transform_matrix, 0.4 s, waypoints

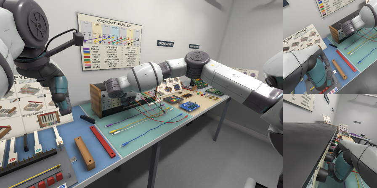R 875 -23 61, 34 -22 -91, -1 -97 23, 0, tips 23 47 133, 27 69 136, 9 56 76. L 626 383 237, -23 -13 -96, -96 17 21, 8, tips 24 -38 133, 26 -79 135, 9 -55 93. Base. Camera 226 441 450, 70 -62 -36, -64 -76 7
right matrix: 0.940 -0.015 0.342 0.875 0.066 -0.972 -0.225 -0.023 0.335 0.234 -0.913 0.061; gripper: 0.000; thumb: 0.023 0.047 0.133; index: 0.027 0.069 0.136; middle: 0.009 0.056 0.076
left matrix: -0.133 -0.964 -0.230 0.626 -0.977 0.167 -0.135 0.383 0.168 0.207 -0.964 0.237; gripper: 0.008; thumb: 0.024 -0.038 0.133; index: 0.026 -0.079 0.135; middle: 0.009 -0.055 0.093
base: 0.000 0.000 0.000

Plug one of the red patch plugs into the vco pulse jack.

right matrix: 0.940 -0.015 0.342 0.887 0.066 -0.972 -0.224 -0.023 0.335 0.233 -0.913 0.061; thumb: 0.029 0.074 0.115; index: 0.034 0.042 0.115; middle: 0.009 0.057 0.078
left matrix: -0.133 -0.964 -0.231 0.627 -0.977 0.167 -0.135 0.383 0.168 0.208 -0.964 0.237
